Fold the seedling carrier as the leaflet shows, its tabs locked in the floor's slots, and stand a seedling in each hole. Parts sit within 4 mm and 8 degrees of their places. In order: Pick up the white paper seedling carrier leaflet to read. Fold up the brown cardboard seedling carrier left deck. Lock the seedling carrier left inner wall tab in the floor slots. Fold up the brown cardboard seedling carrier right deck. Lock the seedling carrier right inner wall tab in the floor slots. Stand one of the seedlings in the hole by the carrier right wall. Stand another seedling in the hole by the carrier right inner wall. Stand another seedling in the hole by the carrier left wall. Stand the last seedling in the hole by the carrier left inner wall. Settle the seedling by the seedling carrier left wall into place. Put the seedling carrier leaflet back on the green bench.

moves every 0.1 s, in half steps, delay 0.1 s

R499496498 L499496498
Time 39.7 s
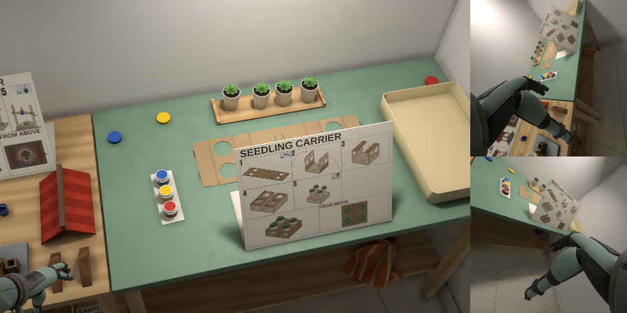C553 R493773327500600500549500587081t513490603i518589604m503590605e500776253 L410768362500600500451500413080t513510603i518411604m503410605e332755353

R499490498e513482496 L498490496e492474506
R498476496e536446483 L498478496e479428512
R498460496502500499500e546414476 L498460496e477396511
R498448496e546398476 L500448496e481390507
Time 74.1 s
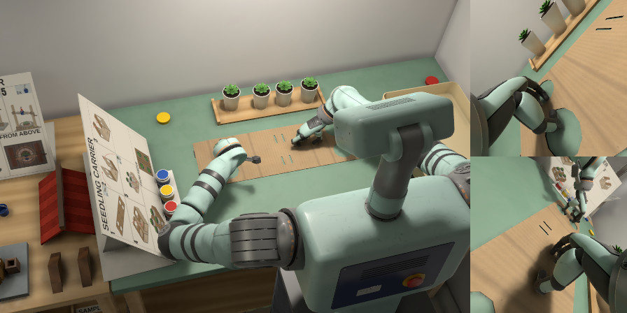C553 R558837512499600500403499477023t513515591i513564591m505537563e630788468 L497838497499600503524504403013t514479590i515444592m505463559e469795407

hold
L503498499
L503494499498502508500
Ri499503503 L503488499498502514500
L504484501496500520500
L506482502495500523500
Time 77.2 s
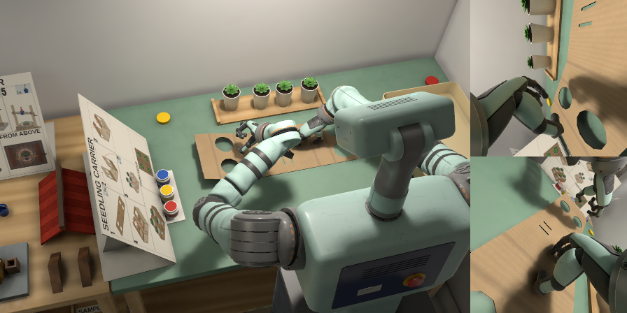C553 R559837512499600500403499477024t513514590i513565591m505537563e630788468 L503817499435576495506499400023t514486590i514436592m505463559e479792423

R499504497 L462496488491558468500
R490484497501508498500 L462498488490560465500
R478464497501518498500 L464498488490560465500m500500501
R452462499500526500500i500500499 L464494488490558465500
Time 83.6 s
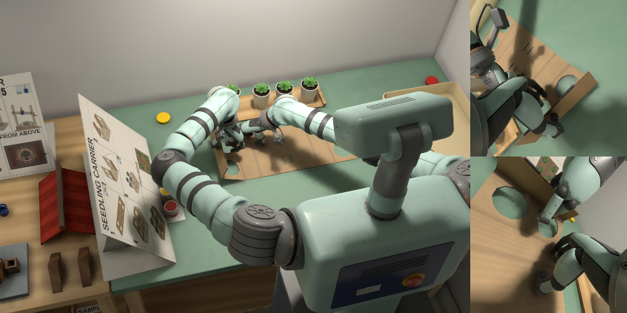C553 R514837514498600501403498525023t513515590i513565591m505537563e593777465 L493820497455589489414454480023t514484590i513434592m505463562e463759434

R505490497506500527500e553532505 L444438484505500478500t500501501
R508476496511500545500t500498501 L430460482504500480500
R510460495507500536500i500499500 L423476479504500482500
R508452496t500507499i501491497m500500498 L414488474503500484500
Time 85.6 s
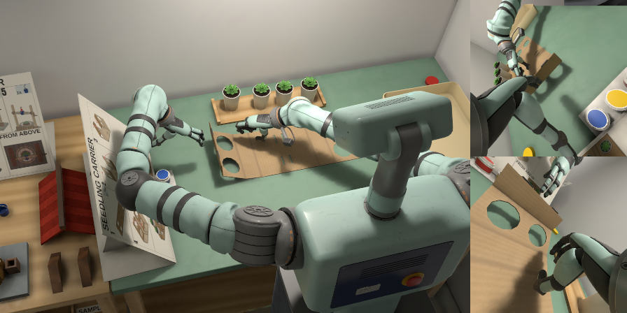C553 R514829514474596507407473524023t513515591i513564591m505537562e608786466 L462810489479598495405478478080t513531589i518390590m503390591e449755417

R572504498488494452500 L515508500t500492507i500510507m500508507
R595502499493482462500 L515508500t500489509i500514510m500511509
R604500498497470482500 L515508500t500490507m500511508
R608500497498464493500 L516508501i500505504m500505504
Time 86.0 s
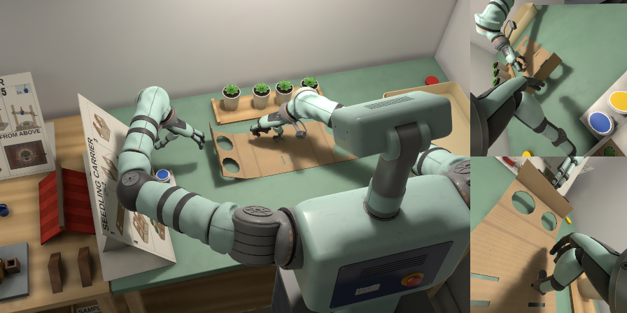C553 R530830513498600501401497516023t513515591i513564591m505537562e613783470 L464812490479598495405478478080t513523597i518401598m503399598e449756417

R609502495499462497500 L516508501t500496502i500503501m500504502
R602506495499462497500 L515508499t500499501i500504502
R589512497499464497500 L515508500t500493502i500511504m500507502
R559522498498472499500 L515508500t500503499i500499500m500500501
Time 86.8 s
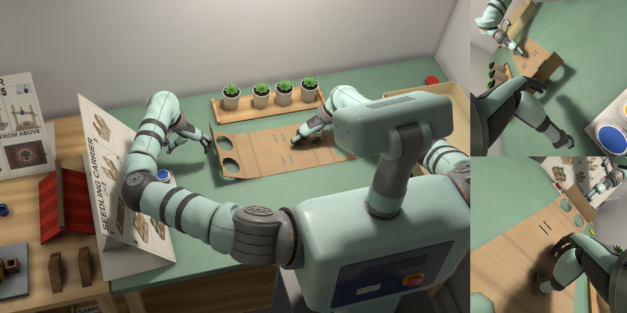C553 R558837512500600500403500477023t514515591i513564591m505537562e631786469 L470817491479598495405478478080t513516600i518406601m503404602e451759419

L532492506
L539476510502500492500
L546462513506500483500
Ri500499502 L553460513505500477500
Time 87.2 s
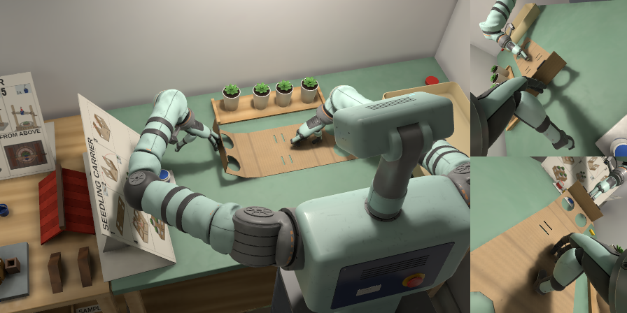C553 R558837512500600500403500476023t514515590i513565590m505537562e631786469 L477814492483598496404482478080t513517600i518404601m504405602e452760420

L556468514506500475500
L560480515507500473500
L560492515508500469500m500499499
Rt499500500 L558506515509500467500i500500499
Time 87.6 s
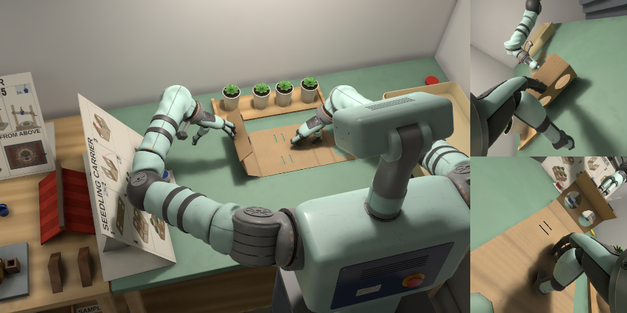C553 R558837512500600500403500476023t514514590i514564591m505537562e631786469 L490809495503600501403503477080t513517600i518405601m504406602e453761421

L557518512508500469500
Ri499501502 L553528511508500469500m499497500
L549534512508500469500
Ri500501503 L545538510508500469500e534546505
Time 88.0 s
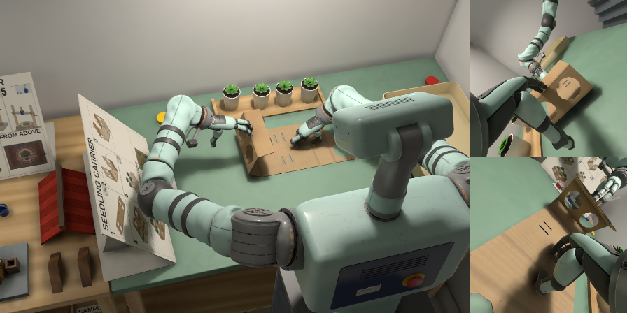C553 R558837512500600500403500476023t513515590i514563591m505537562e631786469 L504814499530595507408531478080t513517600i518405600m503403601e460774422

L539540508508500469500
L534540507508498469500
Ri499502503 L529538507508498469500i500500501
L525536506508500469500m500501500e558544515
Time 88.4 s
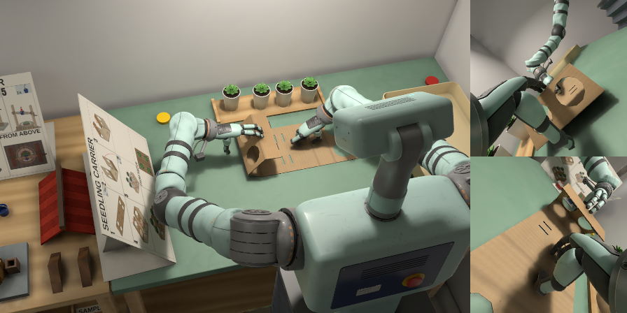C553 R558837512500600500403500476023t513515590i514563591m505537562e631786469 L511821500550586512417552480080t513517600i518404600m503402601e466781422

Rt501500500 L523534505507500471500m501502500e562538518
L516522501505500485500e540520513
Ri499503503 L506504500501500496500i500502501e513504506
hold
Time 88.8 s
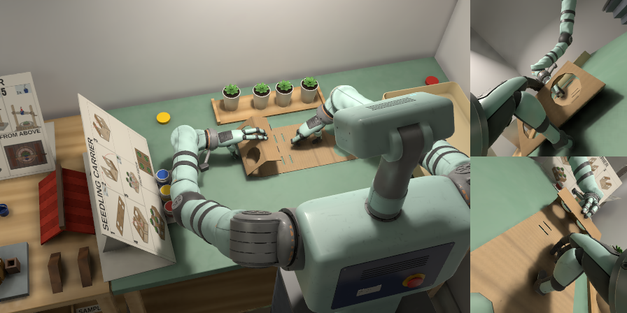C553 R558837512500600500403500476023t513514590i513564591m505537562e631786469 L515826501564576516426565483080t513517600i518404601m504403601e477788425

Lm500502501
Li500502500
Lt500499501i500504501m500500501
L506506500500500500500t500496503i500502501m500499500
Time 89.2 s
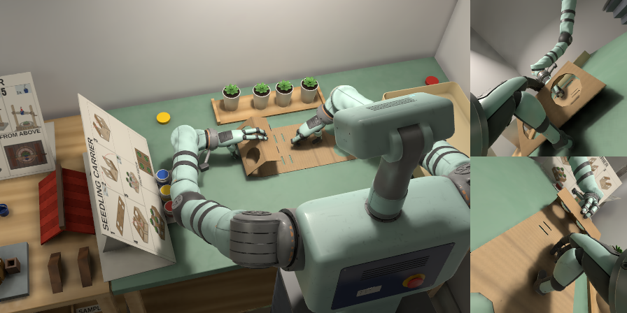C553 R558837512499600500403500476023t514514590i513564591m505537562e631786470 L515826501563576515426565483080t513517600i518405601m504404602e477788425

L510506501i500499499
L510502503t500494502i500499499e515508505
L511498506500500500500t500492503i500503502m500503501e515508505
Ri499503502 L517490506496500513500t500490503i500506503m500504501
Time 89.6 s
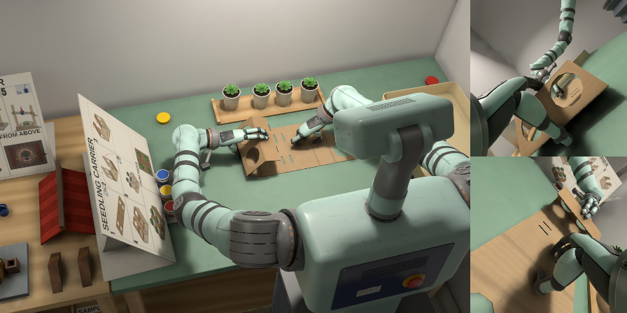C553 R558837512499600500403500476023t514514590i513564591m505537562e631786470 L516826502563577515426564482080t513513602i518404600m504403602e477789425

L523482505493500527500m500504501
Ri499504502 L529484507493500534500t500492502m500504501
L531488508493500535500t500491502i500504501
Ri499504503 L534490507491500535500t500491502
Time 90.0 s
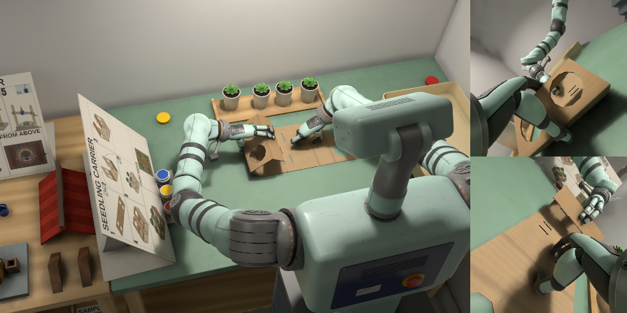C553 R558837512500600500403500476023t514514590i513564591m505537562e631786470 L520824503545588511414547480080t513510603i518408602m504407603e475787425

L532496506491500535500t499490502i499504501m500502500
L529502507491500535500t500491502i499505501
L527504507491500535500t500487503i500509504m500507503
L523508505491500535500t500487503i500510504
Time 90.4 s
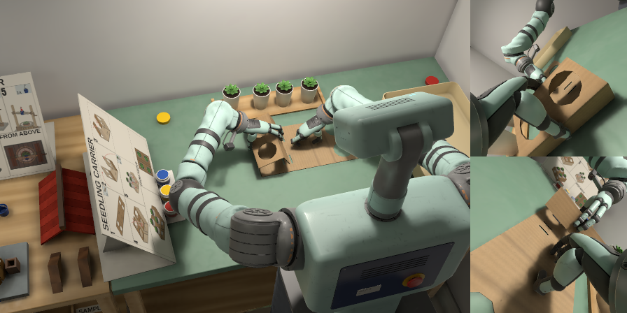C553 R558837512500600500403500476023t514515590i513564591m505537562e631786470 L526825505520598505405521477080t513506604i518410603m504409603e475782430

Ri499504503 L518510504491500535500t500485503m500505502
L510512501491500535500t500482503m500503500
L504514499491500533500t501480503i499510503
L502510501496500520500t501481503i499509503m500502500
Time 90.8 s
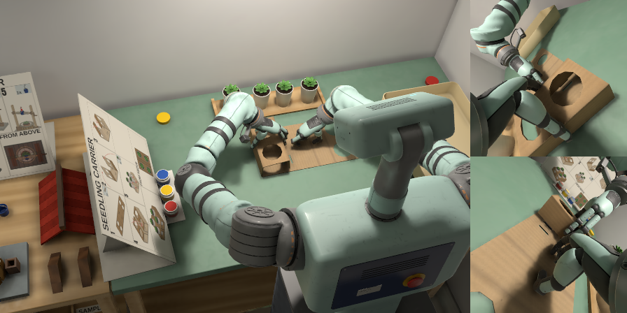C553 R558837512499600500403500476024t514515590i513564591m505537562e631786469 L528827505493600498403493477080t512508604i518410604m504412605e478776437

L500504500t501486503i500507502m500501500
Lt500490502i500506502m500499500
Lt500492502i500505502m500498500
Lt501488503m500501501
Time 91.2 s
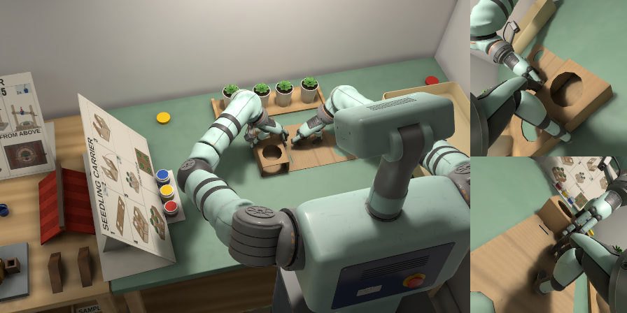C553 R558837512499600500403500476024t514515590i513564591m505537562e631786469 L528827505488599497404487477080t513510603i518409603m504411605e479774439

Lt501480504i499508503m500504501
Lt501469504i499516504m500509501
L497502497t501468503i499517504
Lt501468503i499517504
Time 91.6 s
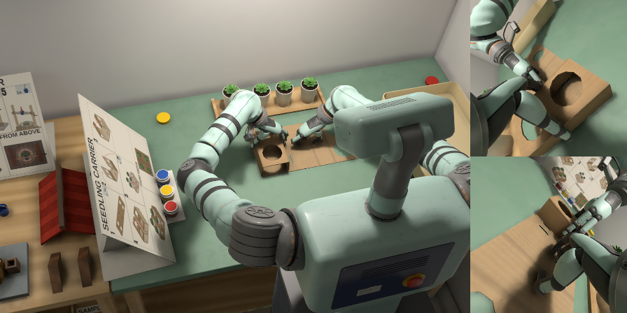C553 R558837512499600500403500476024t514515590i513564591m505537562e631786469 L528827505488599497404487477080t513508604i518410604m504413606e479774439

Lt501467502i499516504m500506500
L498502499t501467502i499517504
Lt502466501i500519504m500505500
hold
